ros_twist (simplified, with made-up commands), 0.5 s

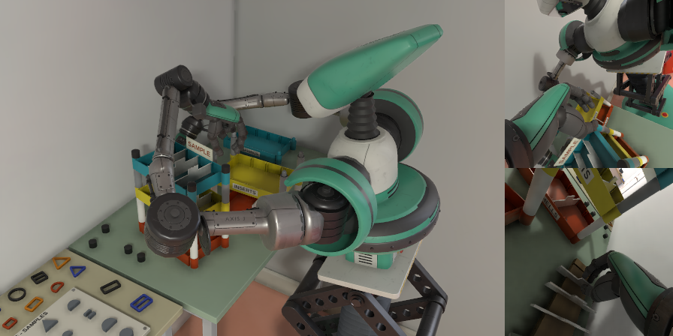R 652 -116 51, 21 -1 -98, 1 100 -1, 9, tips 15 36 125, 24 60 125, 6 58 126, -10 40 66, -21 39 60. L 342 91 349, -3 -9 -100, 61 79 -9, 24, tips 15 -28 124, 24 -66 125, 6 -66 125, -10 -40 66, -21 -40 59. Base. Camera -197 1023 978, 38 -75 -53, -88 -47 3

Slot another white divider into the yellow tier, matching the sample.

right_twist: {linear: {x: 0.000, y: -0.001, z: -0.006}, angular: {x: 0.00, y: 0.00, z: 0.00}}
right_gripper: {position: 0.000}
right_thumb: {thumb_x: 0.000, thumb_y: 0.002, thumb_z: 0.000}
right_index: {index_x: 0.000, index_y: -0.012, index_z: 0.000}
right_middle: {middle_x: 0.000, middle_y: -0.008, middle_z: 0.000}
right_ring: {ring_x: 0.000, ring_y: 0.000, ring_z: 0.000}
right_little: {little_x: 0.000, little_y: 0.000, little_z: 0.000}
left_twist: {linear: {x: 0.000, y: 0.000, z: 0.000}, angular: {x: 0.00, y: 0.00, z: 0.00}}
left_gripper: {position: 0.024}
left_thumb: {thumb_x: 0.000, thumb_y: 0.000, thumb_z: 0.000}
left_index: {index_x: 0.000, index_y: 0.000, index_z: 0.000}
left_middle: {middle_x: 0.000, middle_y: 0.000, middle_z: 0.000}
left_ring: {ring_x: 0.000, ring_y: 0.000, ring_z: 0.000}
left_little: {little_x: 0.000, little_y: 0.000, little_z: 0.000}
cmd_vel: {linear: {x: 0.000, y: 0.000}, angular: {z: 0.000}}
